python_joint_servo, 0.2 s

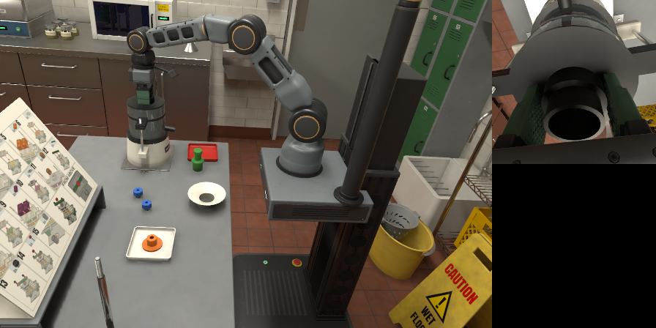R joints 17 37 70 0 73 -18, 585 -163 1060, 0 1 -100, 0 100 1, 57. Torso joints 521. Base. Camera 356 991 1555, -10 -84 -54, -99 6 9
arm.servo_j([0.302, 0.651, 1.218, 0.006, 1.276, -0.307])
arm.gripper.move(0.057)
torso.move(0.521)
base.move(0.000, 0.000, 0.000)

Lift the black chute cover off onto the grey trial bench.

arm.servo_j([0.302, 0.642, 1.200, 0.006, 1.303, -0.307])
arm.gripper.move(0.048)
